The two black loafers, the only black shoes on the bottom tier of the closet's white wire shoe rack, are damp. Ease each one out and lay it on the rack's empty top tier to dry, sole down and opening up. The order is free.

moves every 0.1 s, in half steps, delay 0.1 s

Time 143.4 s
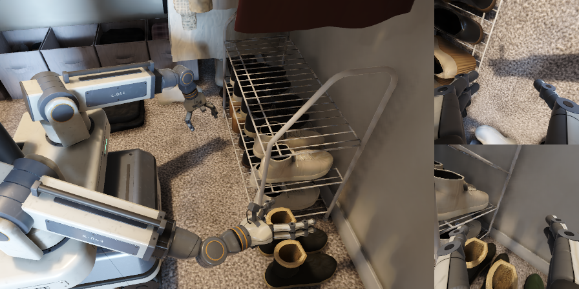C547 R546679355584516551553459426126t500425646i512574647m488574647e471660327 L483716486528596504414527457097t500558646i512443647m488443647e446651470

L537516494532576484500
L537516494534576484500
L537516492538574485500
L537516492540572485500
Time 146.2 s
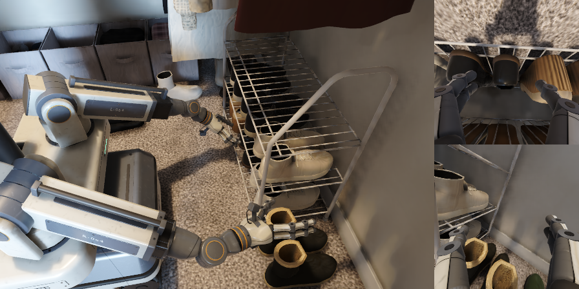C547 R546679355584516551553459426126t500425646i512574647m488574647e471660327 L517730481573568512484500599097t500557646i512443647m488443647e454677464

L567526510501500494500i500505500m500505500
L565526510t500499500i500505500m500505500
L557524509t500497500i500505500m500505500
L548518506t500496500i500505500m500505500
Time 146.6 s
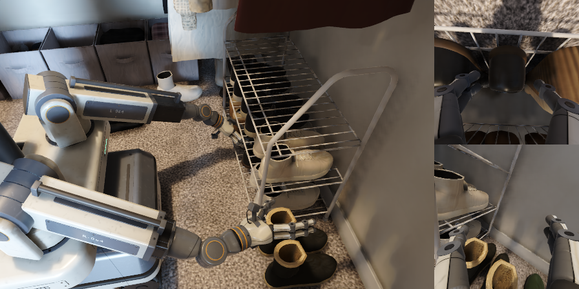C547 R546679355584516551553459426126t500425646i512574647m488574647e471660327 L529735482575566512484500599091t500556646i512448647m488448646e463683466

L534512506t500496500i500505500m500505500
L524508505t500496500i500505500m500505500
L512504501t500496500i500505500m500505500
Lt500496500i500505500m500505500
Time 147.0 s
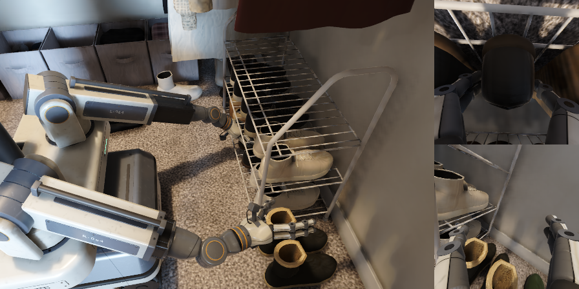C547 R546679355584516551553459426126t500425646i512574647m488574647e471660327 L537739484575566512484500599079t500551646i512455646m488455646e472687468

L500496500t500496500i500505500m500505500
Lt500496500i500505500m500505500
Lt500496500i500505500m500505500
Lt500496500i500501500m500505500
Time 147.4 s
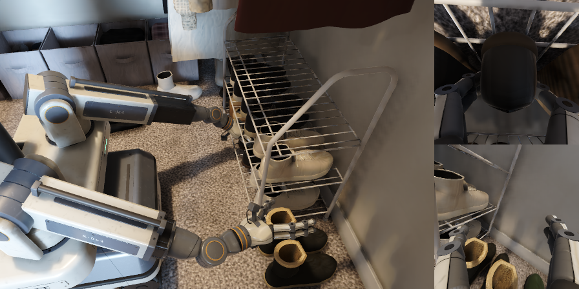C547 R546679355584516551553459426126t500425646i512574647m488574647e471660327 L537739483575566512484500599071t500547646i512459646m488459646e472686468

Lt500496500i500499500m500505500
L500498500t500495500m500499500
Lt500499500i500501500m500501500
Lt500489499i500510499m500509499
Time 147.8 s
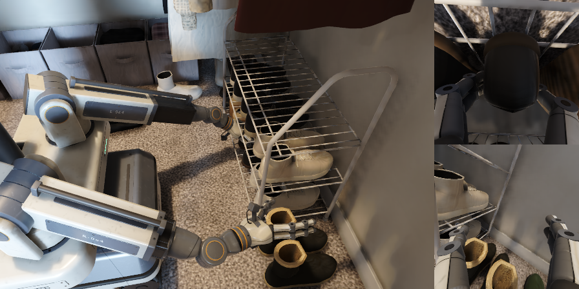C547 R546679355584516551553459426126t500425646i512574647m488574647e471660327 L537739484575566512484500599065t500542646i512460647m488461647e472687468

Lt500478496i500518497m500519497
Lt500470492i500524495m500525494
hold
Lt500469492i500524495m500526494
hold
L494494499
L484486498500500498500
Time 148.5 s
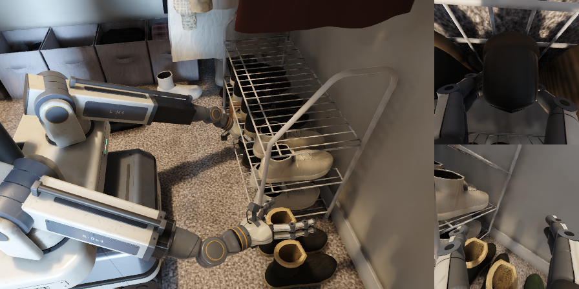C547 R546679355584516551553459426126t500425646i512574647m488574647e471660327 L537739483575566512484500599060t500540645i512463646m488463646e472687468

L470478496500496500500
L456470497499490506500
L444462493498484514500
L437456484496482518500
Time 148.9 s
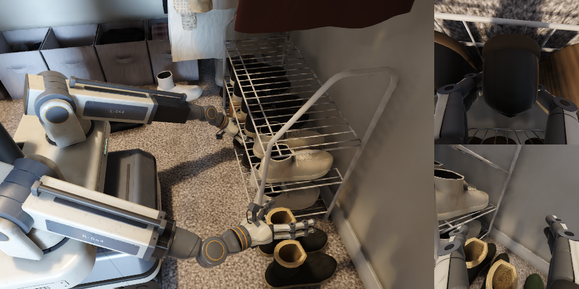C547 R546679355584516551553459426126t500425646i512574647m488574647e471660327 L530735483572568515480500598060t500540645i512463646m488463647e467683466

L431450473494478519500
L428446465491474521500
L426442463491466523500
L430440459489460525500
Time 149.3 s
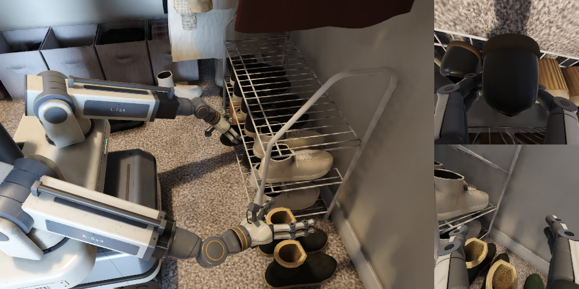C547 R546679355584516551553459426126t500425646i512574647m488574647e471660327 L514724477556580523461501592060t500540645i512463646m488463647e458666455

L436438460487456525500
L444436463485454520500
L452436468486452518500
L459434471486452514500
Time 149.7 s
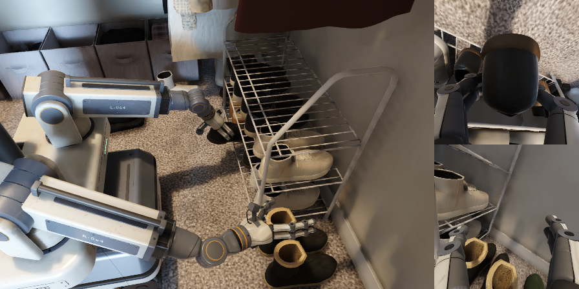C547 R546679355584516551553459426126t500425646i512574647m488574647e471660327 L502714471537588529438500578060t500540645i512463646m488463647e457655447

L467430476486450512500
L468424480489448509500
L471414486491448505500
L473402491494450501500
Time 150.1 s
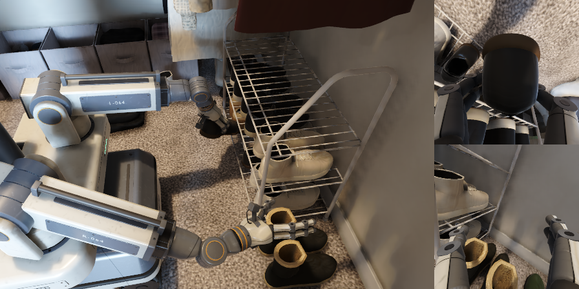C547 R546679355584516551553459426126t500425646i512574647m488574647e471660327 L495700466519593531414500552060t500540645i512463646m488463647e459642442

L477390493500454500500
L480380496508458499500
L482372500517466496500
L482370502523472495500
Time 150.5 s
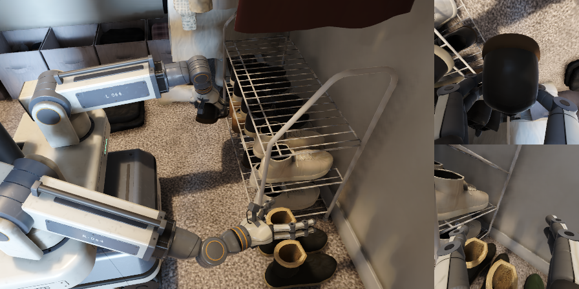C547 R546679355584516551553459426126t500425646i512574647m488574647e471660327 L490678466508592537403500522060t500540645i512463646m488463647e460626439

L482372502529482495500
L483372506533490496500
L491374511537498496500
L504380517539510495500
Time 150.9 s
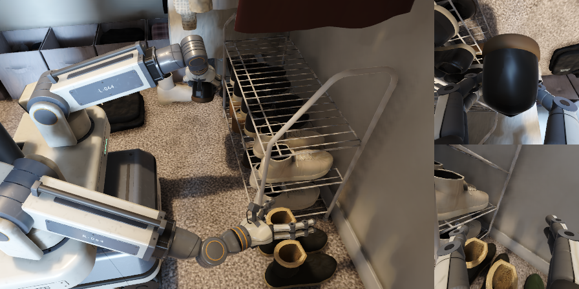C547 R546679355584516551553459426126t500425646i512574647m488574647e471660327 L486652467507583555401501511060t500540645i512463646m488463647e459610432

L526400521537522494500
L547428528531536494500
L565458532523546495500
L571478533515550496500
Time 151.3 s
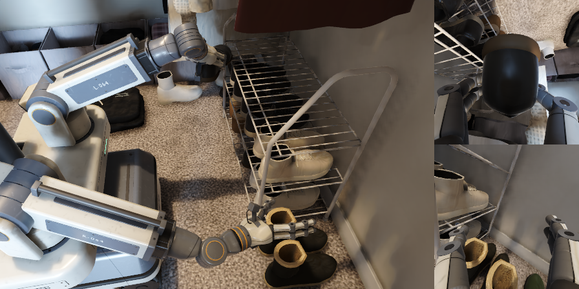C547 R546679355584516551553459426126t500425646i512574647m488574647e471660327 L495634473525567570406500533060t500540645i512463646m488463647e457601429

L571494531509552495500
L569504531504554497500
L565510530504554497500
L563514528502554496500
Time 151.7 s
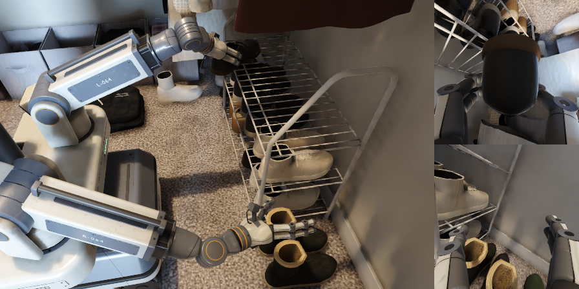C547 R546679355584516551553459426126t500425646i512574647m488574647e471660327 L508634478547564561421500561060t500540645i512463646m488463647e456603436

L559518525502554496500
L559520525500554498500
L557520525500554498500
L556520523500550496500
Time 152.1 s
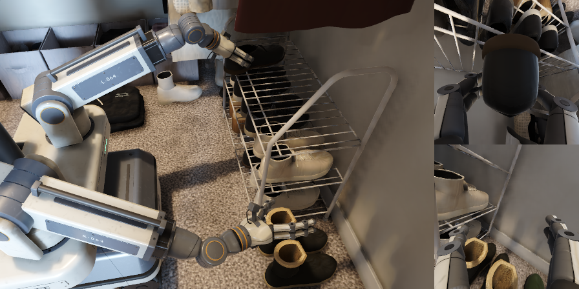C547 R546679355584516551553459426126t500425646i512574647m488574647e471660327 L521638483566563540448500586060t500540645i512463646m488463647e457606449

L548518520500544496500
L540516517500538496500
L533514514500530498500
L529516512500522498500
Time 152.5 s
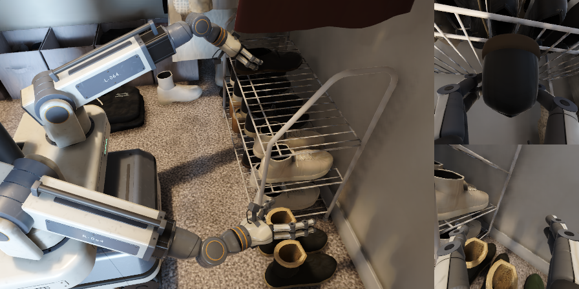C547 R546679355584516551553459426126t500425646i512574647m488574647e471660327 L531642486576562519476500597060t500540645i512463646m488463647e462609463

L521516507500514498500
L514518504
L504512500
L500504500
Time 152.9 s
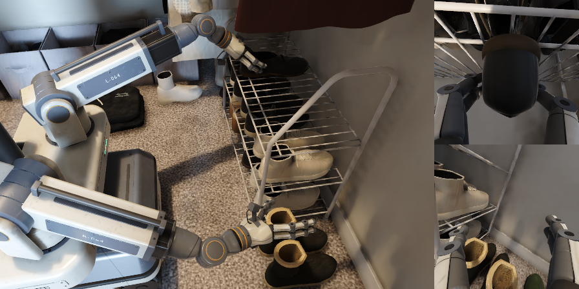C547 R546679355584516551553459426126t500425646i512574647m488574647e471660327 L535646487578562513484500599060t500540645i512463646m488463647e465612469

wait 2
L500498500
L500502500
L500504500
L498496500
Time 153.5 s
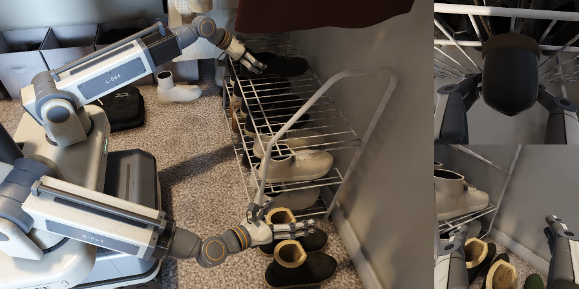C547 R546679355584516551553459426126t500425646i512574647m488574647e471660327 L535646487578561513484500599060t500540645i512463646m488463647e466613469

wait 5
Lt500475494i500520496m500522495
L498496498t500490499i500508499m500508499
Lt500501500i500499500m500499500
Lt500502500i500498500m500498500
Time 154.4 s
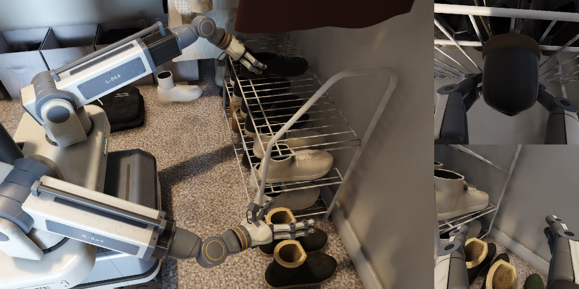C547 R546679355584516551553459426126t500425646i512574647m488574647e471660327 L535646487578562513484500599062t500541645i512462646m488463647e465613469

Lt500502500i500497500m500497500
Lt500503500i500496500m500496500
Lt500511500i500489500m500488500
Lt500518500i500482500m500481500
Li500482500m500482500
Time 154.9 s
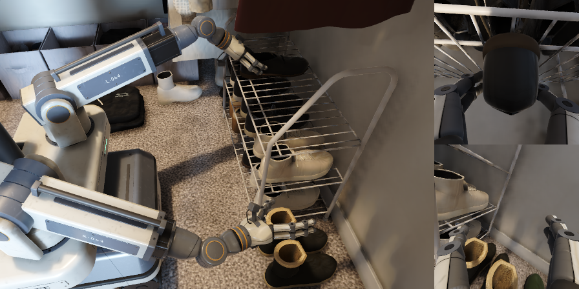C547 R546679355584516551553459426126t500425646i512574647m488574647e471660327 L535646487578561513484500599079t500550646i512454646m488454647e465613468

hold
L494496499500500502500i500495500
L488496499500500504500
L474492497499500508500
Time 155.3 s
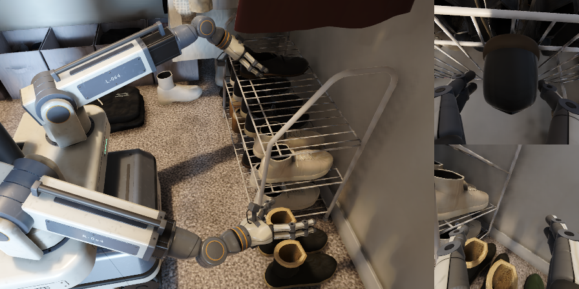C547 R546679355584516551553459426126t500425646i512574647m488574647e471660327 L534646487577562513484500599105t500561645i512439647m488440647e465613468

L461488493499500510500
L441484489496500516500
L425486487496500520500
L414502481495500524500
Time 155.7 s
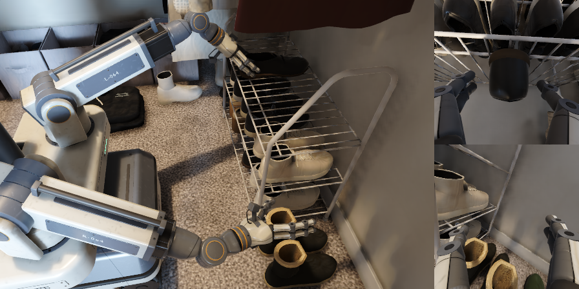C547 R546679355584516551553459426126t500425646i512574647m488574647e471660327 L525644486572569512484500599105t500562645i512439647m488440647e461609467

L410524477497502526500
L419550472497502528500
L431570469494502530500
L454588468495504528500
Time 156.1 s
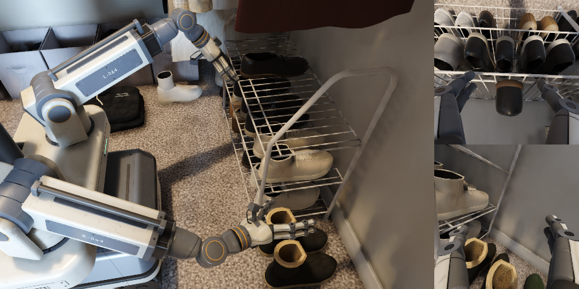C547 R546679355584516551553459426126t500425646i512574647m488574647e471660327 L506654480556582509485500599105t500562645i512439647m488440647e450610463

L472596468495504524500
L490602469498504520500
L502602470498502514500
L510602471499502508500
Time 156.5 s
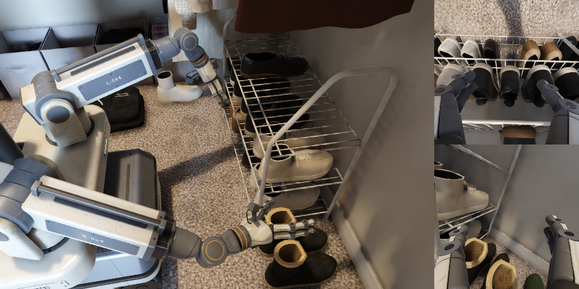C547 R546679355584516551553459426126t500425646i512574647m488574647e471660327 L502672474545589506487500599105t500562645i512439647m488440647e452619461

L516602472500502502500
L520602472500502496500
L524602471501502492500
L526600469502500484500
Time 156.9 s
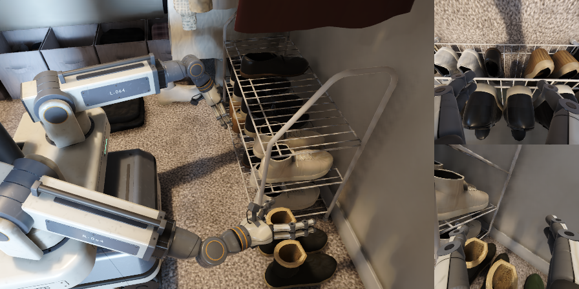C547 R546679355584516551553459426126t500425646i512574647m488574647e471660327 L506693469545589505488500599105t500562645i512439647m488440647e455635456

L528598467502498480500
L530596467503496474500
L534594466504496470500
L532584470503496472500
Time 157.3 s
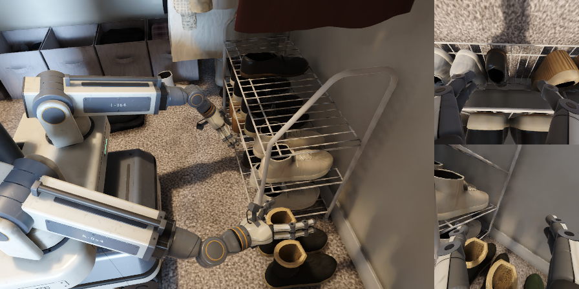C547 R546679355584516551553459426126t500425646i512574647m488574647e471660327 L512713462558581508487500599105t500562645i512439647m488440647e455653451

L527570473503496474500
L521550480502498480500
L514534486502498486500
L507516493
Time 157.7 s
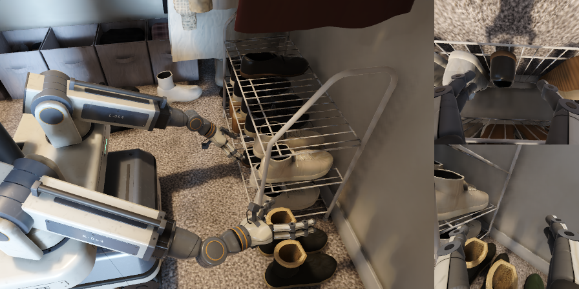C547 R546679355584516551553459426126t500425646i512574647m488574647e471660327 L518727457570571511485500599105t500562645i512439647m488440647e454671445

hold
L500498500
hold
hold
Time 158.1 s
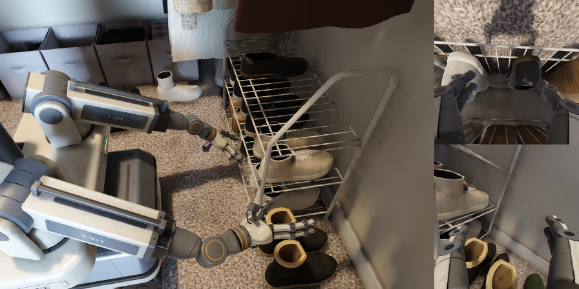C547 R546679355584516551553459426126t500425646i512574647m488574647e471660327 L518728456571570511484500599105t500562645i512439647m488440647e454673444

hold
L498498518500500498500
L493498537
L491498555
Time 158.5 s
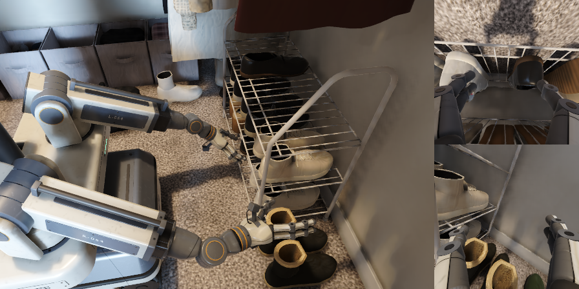C547 R546679355584516551553459426126t500425646i512574647m488574647e471660327 L518728459571569511484500599105t500562645i512439647m488439647e454674445

L490496561502500500500
L491496553
L493496539
L495498522
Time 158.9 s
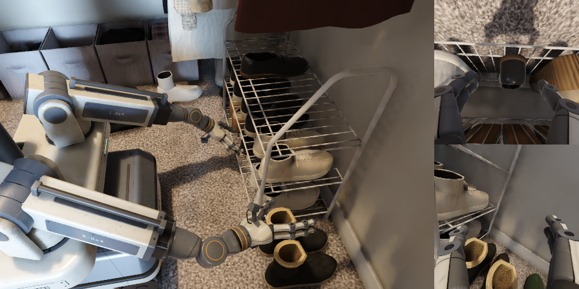C547 R546679355584516551553459426126t500425646i512574647m488574647e471660327 L516728470571569511484500599105t500562645i512439647m488439647e452674455

L499498508
hold
hold
L513504506500500498500t500492500i500505500m500504500
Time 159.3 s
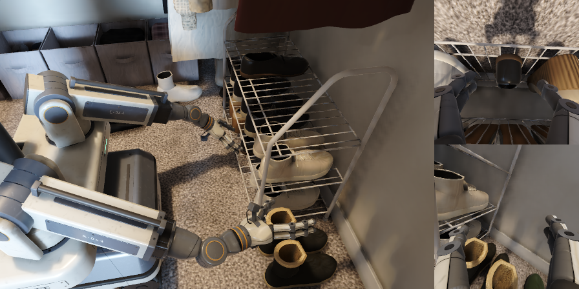C547 R546679355584516551553459426126t500425646i512574647m488574647e471660327 L516728471571569512484499599105t500562645i512439647m488439647e452674456

L529512514501500494500
L544522518501500492500i500505500m500504500
L554526517501500494500t500499500i500505500m500504500
L561528514500500496500i500505500m500504500
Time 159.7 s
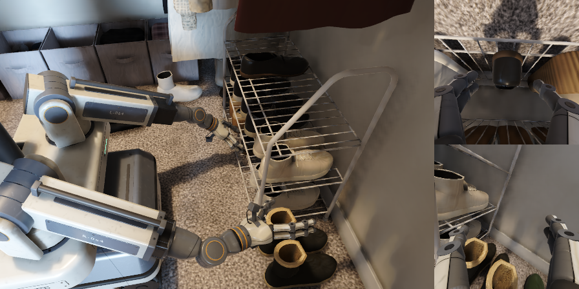C547 R546679355584516551553459426126t500425646i512574647m488574647e471660327 L523731474574567512484500599094t500554645i512444647m488443647e456677458

L561526512500500496500t500499500i500505500m500504500
L553522509t500498500i500505500m500504500
L546518506t500497500i500505500m500504500
L534512504t500497500i500505500m500504500
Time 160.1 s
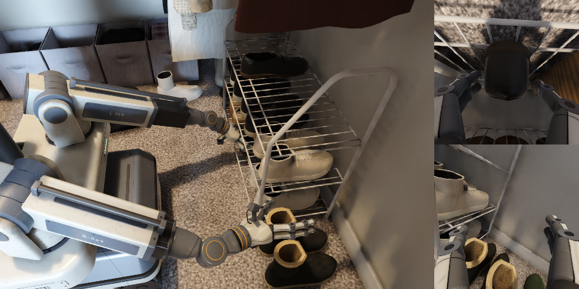C547 R546679355584516551553459426126t500425646i512574647m488574647e471660327 L534737476575565512484500599087t500553645i512450646m488448647e467684461

L522508505t500497500i500505500m500504500
L510502503t500497500i500505500m500504500
Lt500497500i500505500m500505500
Lt500496500i500505500m500505500
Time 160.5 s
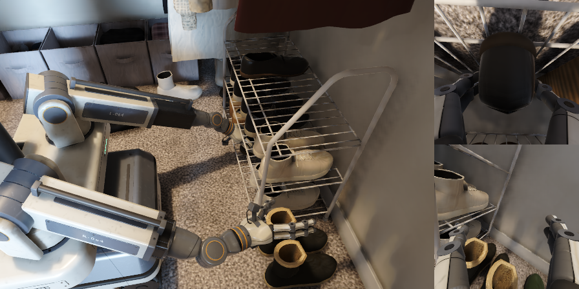C547 R546679355584516551553459426126t500425646i512574647m488574647e471660327 L538739477575565512484500599078t500550645i512456646m488453647e472687462

L500498500t500496500i500501500m500505500
Lt500496500i500499500m500505500
Lt500496500i500499500m500505500
Lm500505500
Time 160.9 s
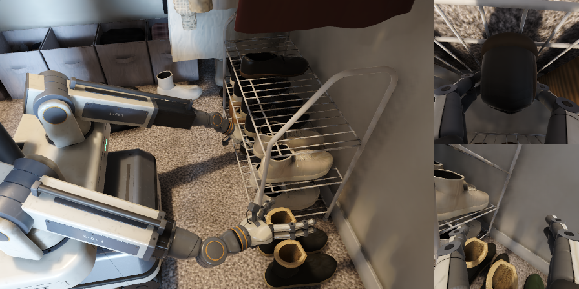C547 R546679355584516551553459426126t500425646i512574647m488574647e471660327 L538739477575565512484500599071t500546645i512457646m488458647e472687462

Lt500495500m500500499
Lt500495500m500499500
Lt500495500m500499500
Lt500495500
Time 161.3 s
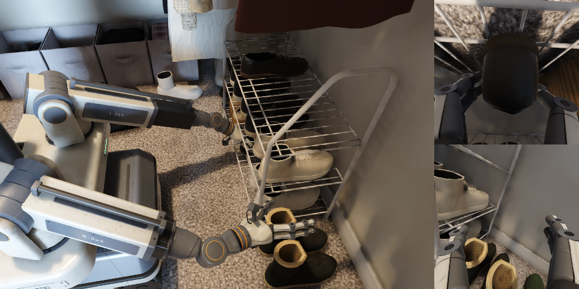C547 R546679355584516551553459426126t500425646i512574647m488574647e471660327 L538739477575565512484500599065t500539645i512457646m488458647e472687462

Lt500495500
Lt500495500i500504500m500504500
Lt500485497i500514499m500514498
Lt500474493i500523497m500523496
L494492499t500471491i500524496m500525495
L486486498t500470490i500525495m500526495
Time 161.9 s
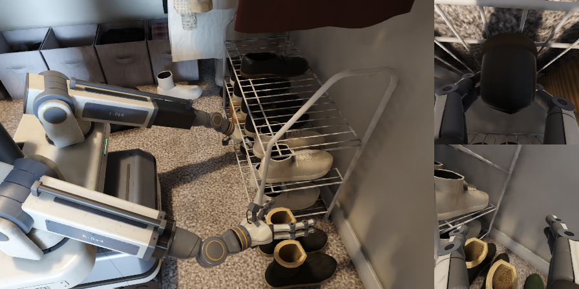C547 R546679355584516551553459426126t500425646i512574647m488574647e471660327 L538739477575565512484500599060t500536645i512459647m488460646e472687462

L474478497500504502500t500470490
L462472495499512506500
L452462496499520512500
L444456495498524516500
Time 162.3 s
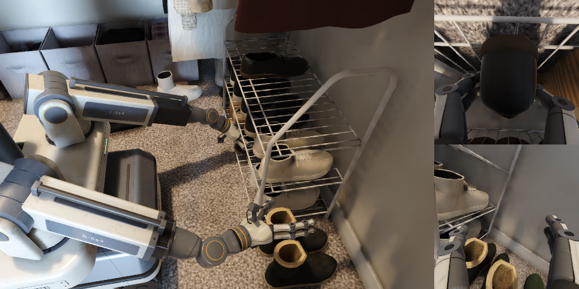C547 R546679355584516551553459426126t500425646i512574647m488574647e471660327 L531734476573569506492500600059t500536645i512459646m488460647e466681463

L438450494500528520500
L433446490499532522500
L429438489501536524500
L425432487503540525500
